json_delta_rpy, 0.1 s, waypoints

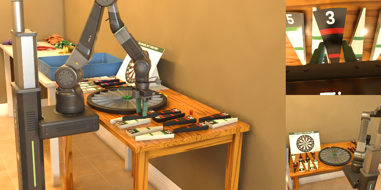R 327 -266 77, 0 0 -100, 10 -100 0, 40. Base. Camera -553 -1919 700, 45 85 -28, 88 -47 2

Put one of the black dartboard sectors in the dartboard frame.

{"arm": {"position": {"x": -0.8, "y": 20.5, "z": 10.9}, "rotation": {"roll": 0.1, "pitch": 0.1, "yaw": 8.8}, "grip": 0.27}, "base": {"forward": 0.1, "left": -0.5, "turn_left": 0.0}}
